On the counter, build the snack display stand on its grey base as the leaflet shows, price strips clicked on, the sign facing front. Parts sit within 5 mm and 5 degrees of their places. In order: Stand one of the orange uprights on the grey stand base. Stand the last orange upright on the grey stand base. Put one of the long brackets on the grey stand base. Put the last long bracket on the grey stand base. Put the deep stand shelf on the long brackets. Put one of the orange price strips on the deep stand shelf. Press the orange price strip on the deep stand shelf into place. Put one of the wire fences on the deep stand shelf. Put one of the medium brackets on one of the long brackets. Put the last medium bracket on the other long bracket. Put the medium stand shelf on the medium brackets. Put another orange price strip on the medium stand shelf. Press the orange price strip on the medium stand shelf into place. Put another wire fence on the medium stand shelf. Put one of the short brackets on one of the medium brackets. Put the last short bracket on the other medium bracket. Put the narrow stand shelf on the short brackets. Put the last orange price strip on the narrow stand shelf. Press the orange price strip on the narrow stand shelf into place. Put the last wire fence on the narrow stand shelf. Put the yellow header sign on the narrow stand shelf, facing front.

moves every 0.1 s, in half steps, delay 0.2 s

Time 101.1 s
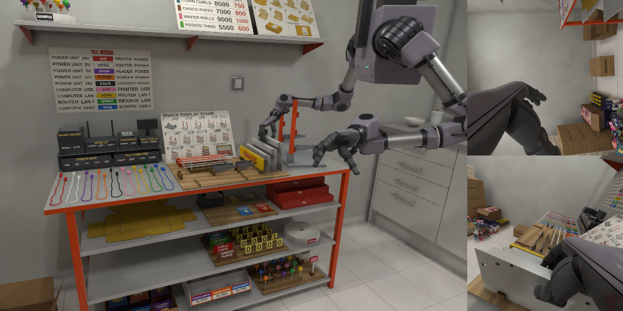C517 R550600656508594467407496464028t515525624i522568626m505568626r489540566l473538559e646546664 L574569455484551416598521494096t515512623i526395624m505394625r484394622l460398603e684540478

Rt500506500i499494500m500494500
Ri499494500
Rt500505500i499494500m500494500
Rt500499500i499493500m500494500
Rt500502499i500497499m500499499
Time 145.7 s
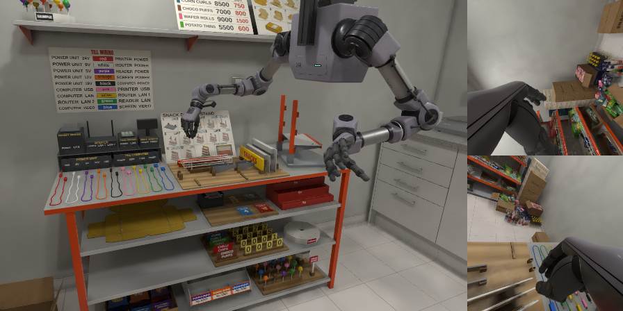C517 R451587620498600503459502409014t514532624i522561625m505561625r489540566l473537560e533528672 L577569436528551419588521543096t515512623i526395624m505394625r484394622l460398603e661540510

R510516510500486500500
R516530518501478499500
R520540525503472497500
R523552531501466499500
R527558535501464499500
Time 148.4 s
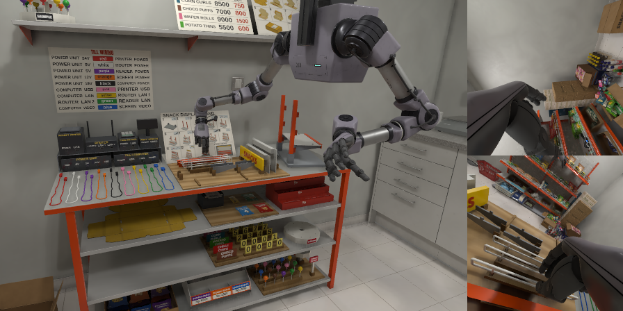C517 R464611637499600505516506402014t514532624i522561625m505561625r489540566l473537560e533535666 L577569436528551419588521543096t515512623i526395624m505394625r484394622l460398603e661540510

R500538503
R500536500
R500530500
R500518500
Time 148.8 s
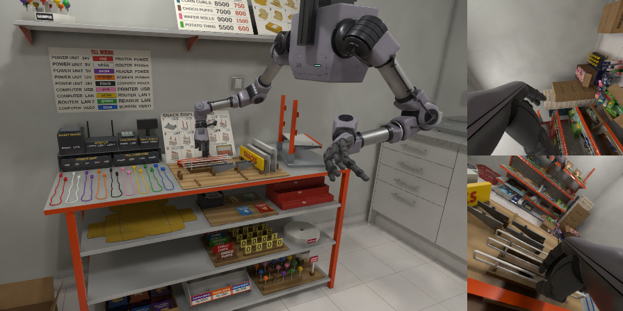C517 R464618638500600500517500401014t514532624i522561625m505561625r489540566l473537560e530538660 L577569436528551419588521543096t515512623i526395624m505394625r484394622l460398603e661540510

hold
hold
Rt501502500i500498500m500499500
Rt501505500i499495500m500495500
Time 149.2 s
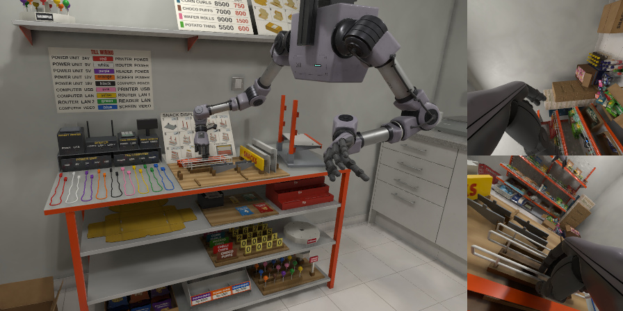C517 R464622638500600501517501401014t514532624i522561625m505561625r489540566l473537560e529541657 L577569436528551419588521543096t515512623i526395624m505394625r484394622l460398603e661540510

Rt500505500i499495500
Rt500505500i499494500m500495500
Rt500505500i499494500m500495500
Rt500505500i500495500m500495500
Rt500502500i500498499m500499500
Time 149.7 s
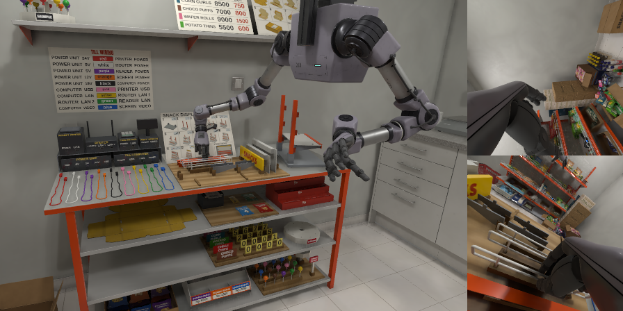C517 R464622638500600501517501401004t515537624i521556626m505556625r489540566l473537560e530541657 L577569436528551419588521543096t515512623i526395624m505394625r484394622l460398603e661540510

R500500497t500506498i500495498m500497499r500500499l500500498
Rt501507498r500500497l500500497
R501500496m500497499
Rt501504499m500499500r500500497l500500497
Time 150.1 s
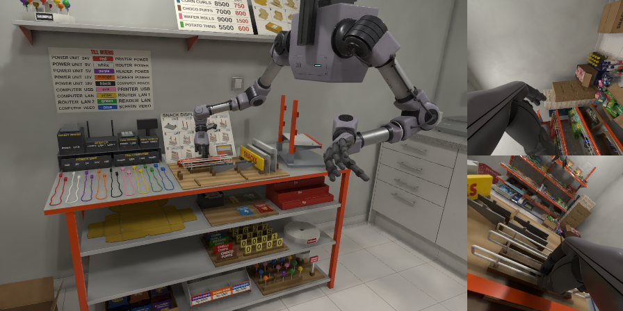C517 R464622638500600501517501401000t515541624i521552625m505552625r489540566l473537560e530541657 L577569436528551419588521543096t515512623i526395624m505394625r484394622l460398603e661540510

Rt501505498m500498499r500500497
Rl500501498
Rr500501498
Rr500501498l500501499
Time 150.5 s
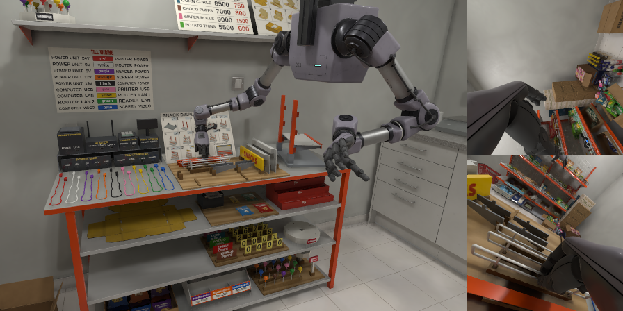C517 R464622638500600501517501401000t515542624i521552625m505551625r489540562l473537556e530541657 L577569436528551419588521543096t515512623i526395624m505394625r484394622l460398603e661540510

Rl500501499
hold
R500498500
R500484500
R500468500i500495499
R499458501
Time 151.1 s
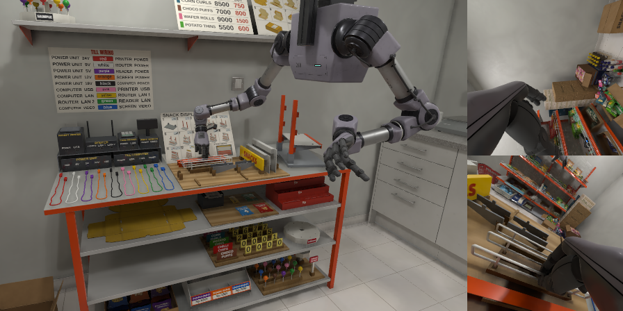C517 R464622638500600501517501401000t515542624i521552625m505551625r488541559l473539554e530541657 L577569436528551419588521543096t515512623i526395624m505394625r484394622l460398603e661540510

R499456501
R493448507503504500500
R487438516507510499500
R477428528511520497500
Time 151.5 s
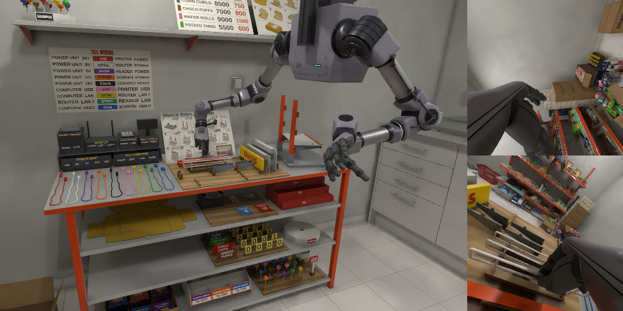C517 R464614638500600501517501401000t515542624i521551626m505551625r488541559l473539554e531537663 L577569436528551419588521543096t515512623i526395624m505394625r484394622l460398603e661540510

R469422540516526496500
R463416545518530496500
R460418545518532496500
R463424540516528493500
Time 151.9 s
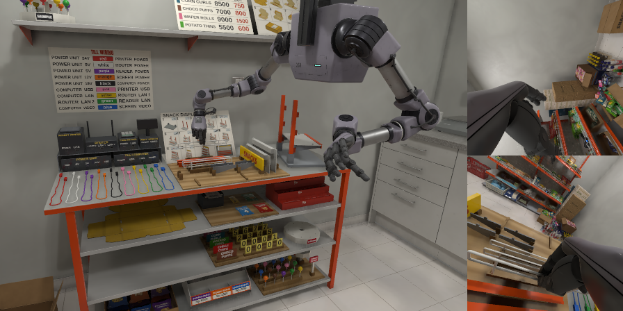C517 R460600643502600509505509401000t515542624i521551626m505551625r488541559l473539554e530525673 L577569436528551419588521543096t515512623i526395624m505394625r484394622l460398603e661540510

R469432534511524494500
R477446525508518497500
R484458521506512497500
R493480510503506497500
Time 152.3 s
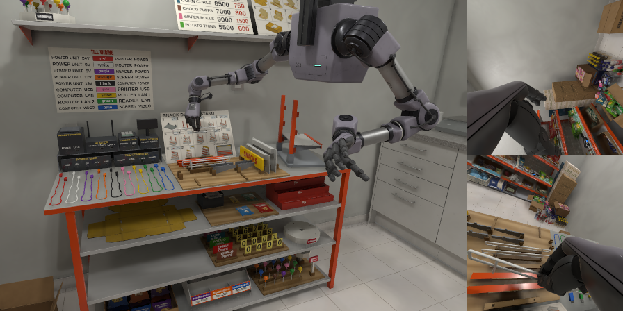C517 R453584652509598519485521403000t515542624i521551626m505551625r488541559l473539554e526512678 L577569436528551419588521543096t515512623i526395624m505394625r484394622l460398603e661540510

R497492503
hold
hold
B499500499
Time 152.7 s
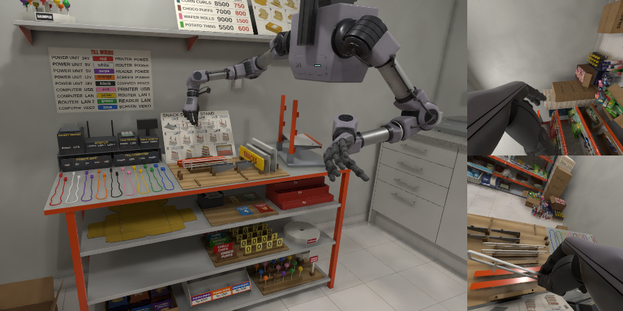C517 R451578655511597522480524405000t515542624i521551626m505551625r488541559l473539554e525507680 L577569436528551419588521543096t515512623i526395624m505394625r484394622l460398603e661540510

B495503494
B489508484
B481514472
B472520459
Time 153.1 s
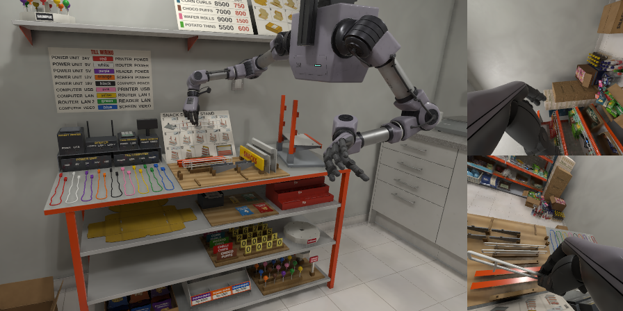C517 R452578656511597522479524405000t515542624i521551626m505551625r488541559l473539554e526507680 L577569436527551419588521543096t515512623i526395624m505394625r484394622l460398603e662540509

B465525449
B459529440
B454534432
B450538425
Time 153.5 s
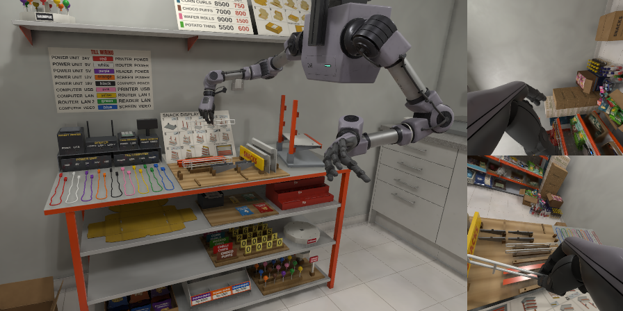C517 R476578667514597520469524408000t515542624i521551626m505551625r488541559l473539554e552507683 L576569435518551416592521533096t515512623i526395624m505394625r484394622l460398603e668540499

B447541421
B446541419
B446541419
B447541419
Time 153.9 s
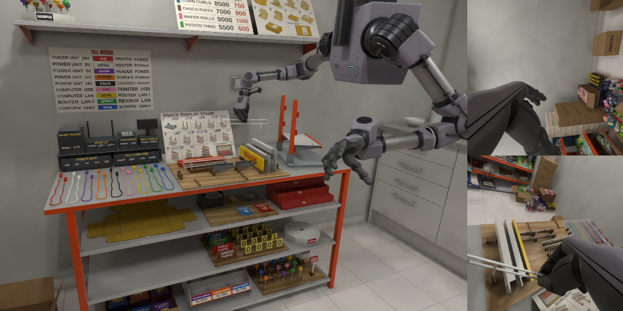C517 R526578681518597517451524416000t515542624i521551626m505551625r488541559l473539554e604507681 L575569433501551414597521513096t515512623i526395624m505394625r484394622l460398603e678540477

B449539424
B452536429
B456533434
B462528443
